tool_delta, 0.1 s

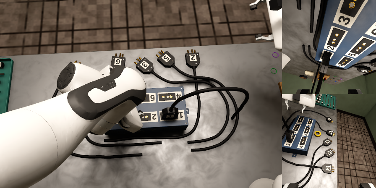R 342 659 499, -81 58 5, -12 -26 96, 80. L -11 811 296, 58 82 4, -32 18 93, 50. Camera 1827, 1 92 38, 100 -1 0

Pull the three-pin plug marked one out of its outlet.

R500500500 L497496523500501524500
